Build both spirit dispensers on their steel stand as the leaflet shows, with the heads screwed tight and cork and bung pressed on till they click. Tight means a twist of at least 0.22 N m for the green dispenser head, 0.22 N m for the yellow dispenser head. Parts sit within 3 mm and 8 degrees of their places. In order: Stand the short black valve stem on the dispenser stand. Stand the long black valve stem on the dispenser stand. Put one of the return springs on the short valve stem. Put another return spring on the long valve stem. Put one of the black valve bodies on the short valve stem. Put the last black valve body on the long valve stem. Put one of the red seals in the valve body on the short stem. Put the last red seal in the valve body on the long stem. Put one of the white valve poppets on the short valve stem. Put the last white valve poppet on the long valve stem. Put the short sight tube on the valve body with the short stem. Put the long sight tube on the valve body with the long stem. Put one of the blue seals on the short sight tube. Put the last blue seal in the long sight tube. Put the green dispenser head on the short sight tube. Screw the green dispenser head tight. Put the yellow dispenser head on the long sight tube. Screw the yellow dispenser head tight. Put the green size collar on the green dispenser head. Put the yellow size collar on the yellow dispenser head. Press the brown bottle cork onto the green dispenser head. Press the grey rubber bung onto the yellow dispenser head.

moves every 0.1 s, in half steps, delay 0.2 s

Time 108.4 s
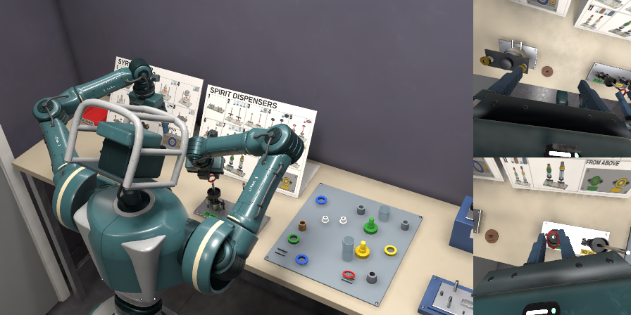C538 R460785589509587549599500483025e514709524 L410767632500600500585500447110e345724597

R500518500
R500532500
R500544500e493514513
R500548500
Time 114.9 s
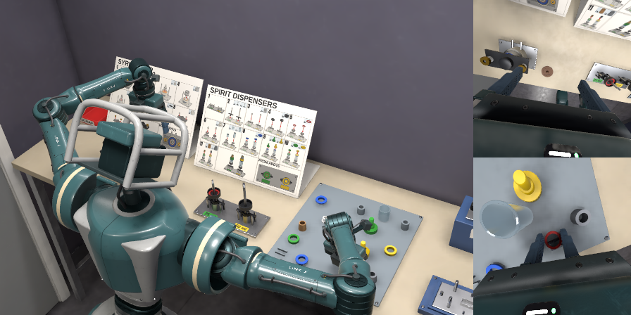C538 R560819514521598508572490431028e545746437 L410767632500600500585500447110e345724597

R498492500
R498476502
R485460513502496500500
R460454529506490501500
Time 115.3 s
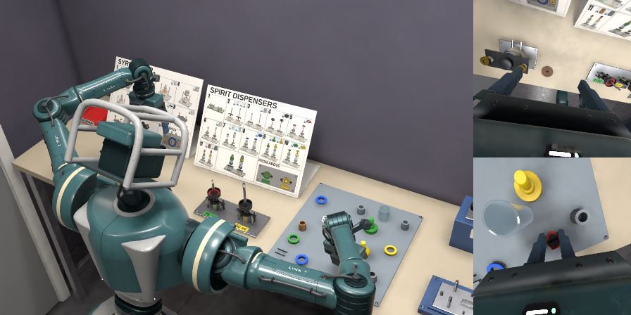C538 R560817514521598508572490431025e545746436 L410767632500600500585500447110e345724597

R438454545510486500500
R424456554512482500500e513488527
R417460559514480501500
R415462560514480501500
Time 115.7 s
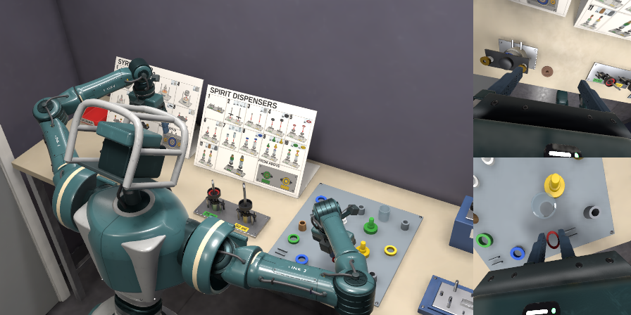C538 R550807521520597515577494436025e546744438 L410767632500600500585500447110e345724597

R417458561512480500500
R417458561511482498500
R417460561511482498500
R417460559511480498500e504456580
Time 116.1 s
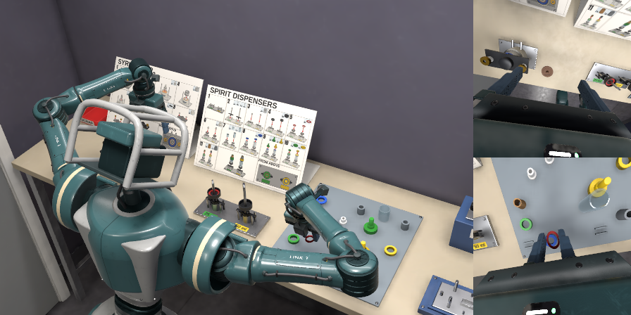C538 R531798534517595527586499449025e549740448 L410767632499600500585500447110e345724597

R417460559509480496500
R417460559509480496500
R415460559511480498500
R417458559511480498500e477458585
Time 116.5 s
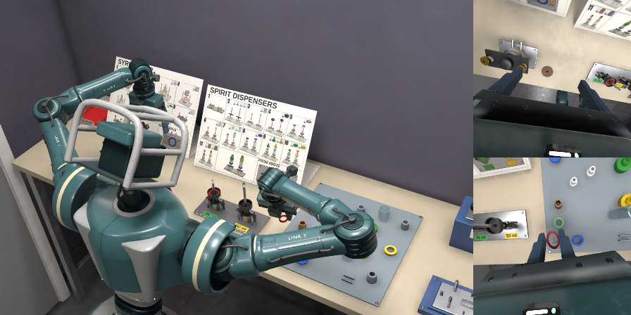C538 R512790547515592536592499462025e550730466 L410767632499600500585500447110e345724597

R417458559511482498500e471456584
R417460557511482498500e466462581
R431468549509484498500
R453476533506488499500
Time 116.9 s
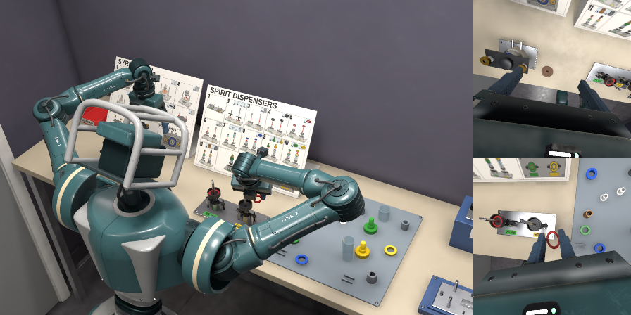C538 R494781560512589544597500475025e546721486 L410767632499600500585500447110e345724597

R474486519504494499500
R490494508
R498498502502498500500
hold
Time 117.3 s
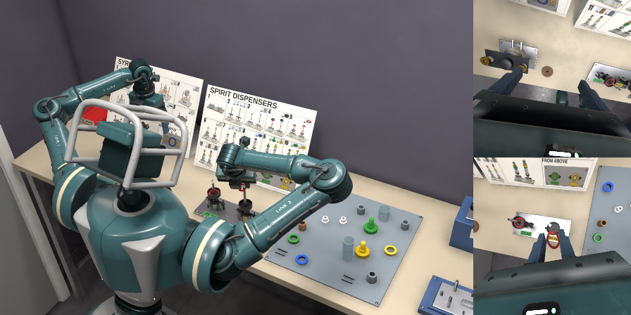C538 R484776567510587548598499482025e540717497 L410767632499600500585500447110e345724597

hold
R503502515
R505502527502500498500
R506504532
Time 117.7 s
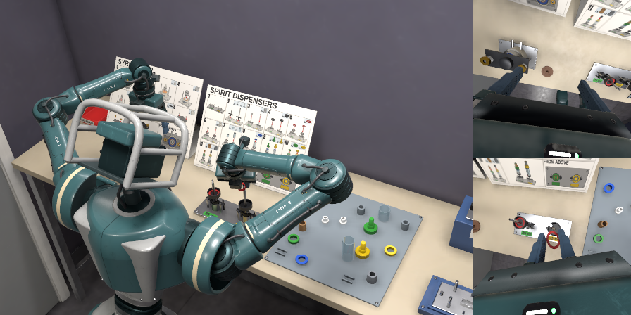C538 R484776567509587549599500483025e540717497 L410767632500600500585500447110e345724597

R507504528502500498500
R504506519
R500508508
R499510504
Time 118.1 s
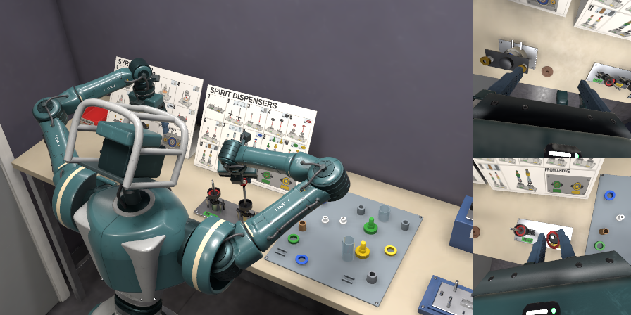C538 R486777573510586550599499483025e539718500 L410767632500600500585500447110e345724597

R500518502
R500534500e498508508
R500548498
R500556500
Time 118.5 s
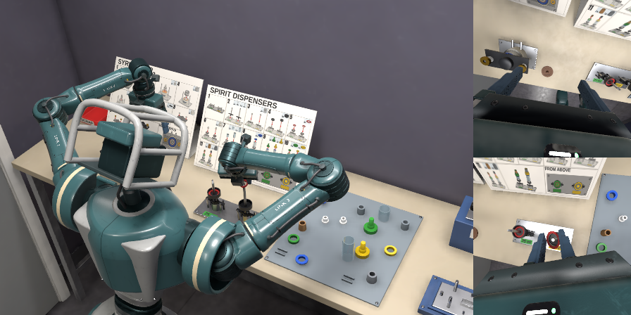C538 R486780574510586550599499483025e539719501 L410767632500600500585500447110e345724597

R498562500
R500560500
R500554498
R500534500
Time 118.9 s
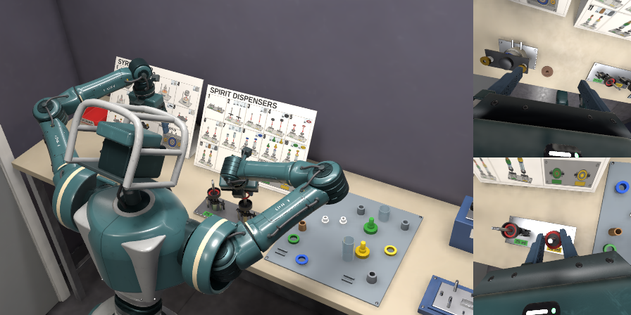C538 R485793574510586550599499483031e540725505 L410767632500600500585500447110e345724597

R500518500
Re497498504
hold
hold
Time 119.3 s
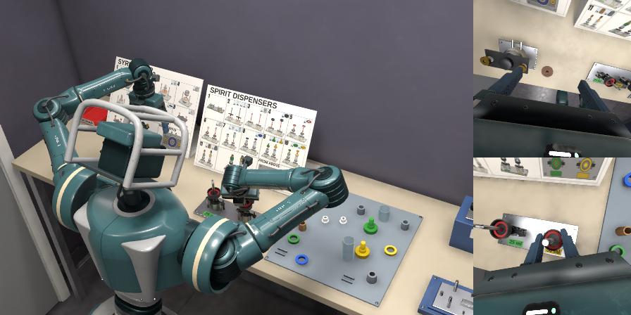C538 R486799575510586551599499483033e540730507 L410767632500600500585500447110e345724597

hold
R500502500500500498514
hold
hold
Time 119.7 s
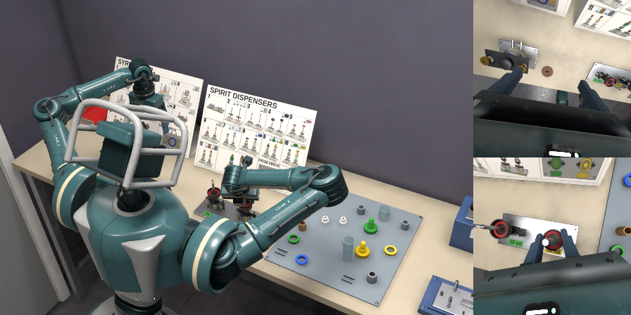C538 R486799574510586551599499483034e540729507 L410767632500600500585500447110e345724597

hold
hold
hold
R498488491
R498476481
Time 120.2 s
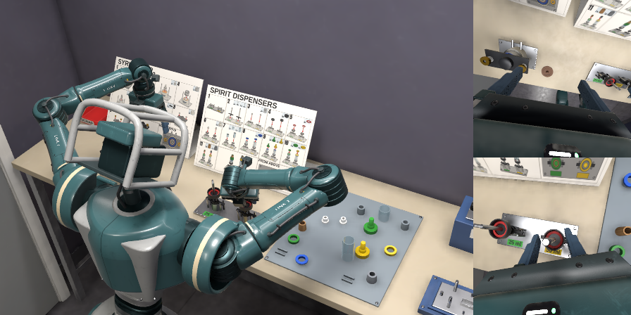C538 R486800574511585551599498483048e540729507 L410767632500600500585500447110e345724597

R501470465
R509474455500500502497
R533494456
R559514461498500502497e534512423
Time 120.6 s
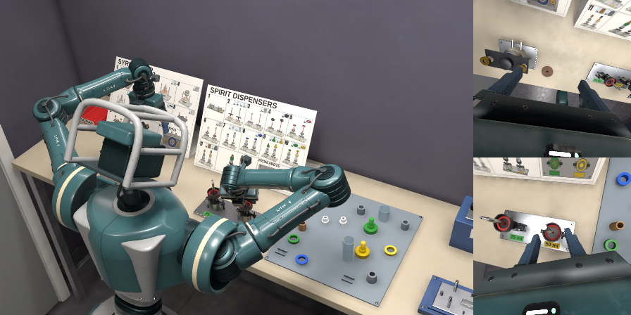C538 R486795569510585551599498483046e541727504 L410767632500600500585500447110e345724597

R578524467497500504500e535520407
R589524475e532526400
R595520484e523524407
R597514493500500500495e512520421
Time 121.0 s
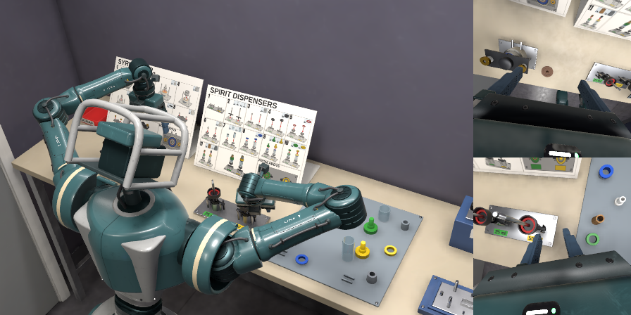C538 R499798561509586550599500483042e548729487 L410767632500600500585500447110e345724597

R599514505e506514440
R597518513e504516458
R594526519498500500500e502514482
R591532524
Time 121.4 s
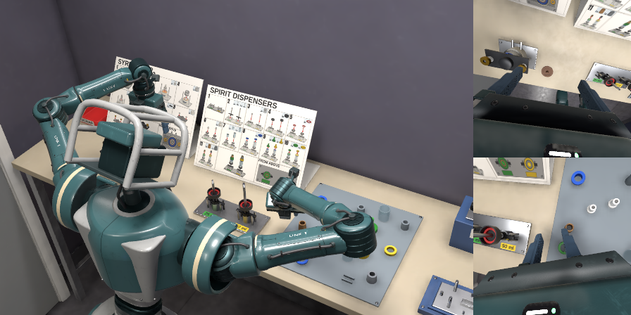C538 R521801560508586550599500483037e551733470 L410766632500600500585500447110e345724597

R587532525
R579528524498500500497
R560520518
R538512512
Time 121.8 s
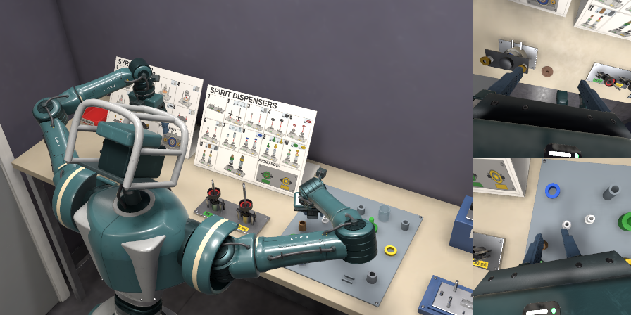C538 R541808565508587549599500483036e551737468 L410767632500600500585500447110e345724597

R519506506
R506502501
hold
hold
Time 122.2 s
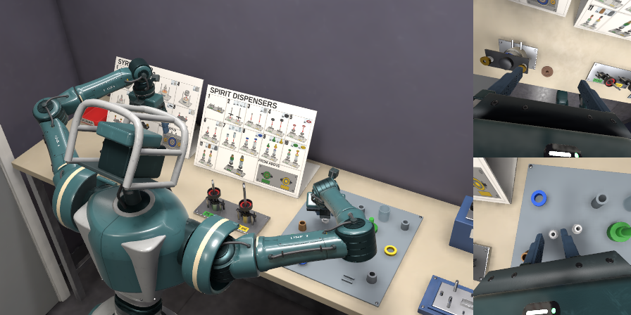C538 R548810568508587549599500484034e552738470 L410767632500600500585500447110e345724597

R501504506
R502510513
R500518512
R500524510
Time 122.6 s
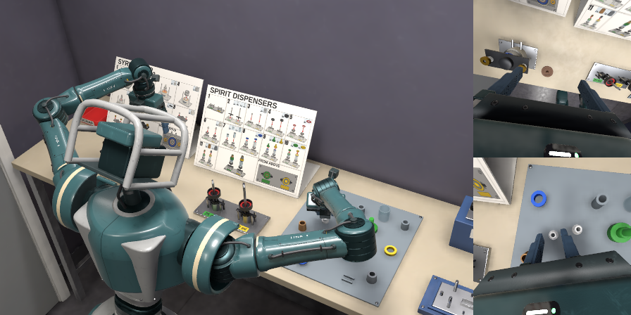C538 R548811568508587549599500483034e552738470 L410767632500600500585500447110e345724597

R501522504
R500518500
R500510500
hold
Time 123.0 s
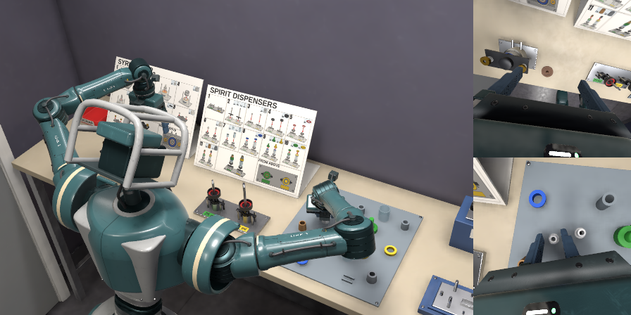C538 R548815570508587549599500483034e552740473 L410767632500600500585500447110e345724597

R500500500
hold
R500500500500502500478
hold
hold
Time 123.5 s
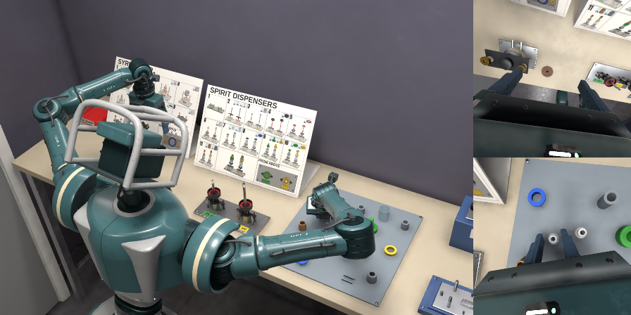C538 R548816570508587549599500483034e552740474 L410767632500600500585500447110e345724597

hold
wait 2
R500498500500500500496
R498486500
R494470499
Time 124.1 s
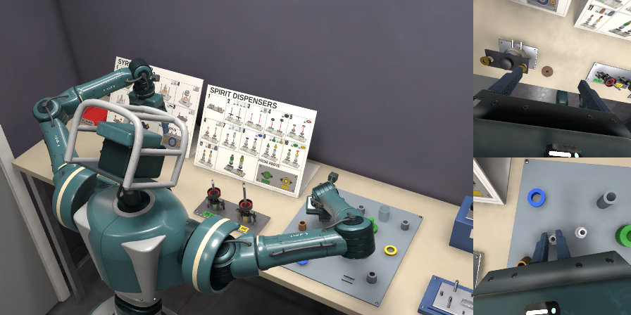C538 R548816570509587549598500483015e552740474 L410767632500600500585500447110e345724597

R471458492e498478487
R446454485
R424456481
R413460477500500500500
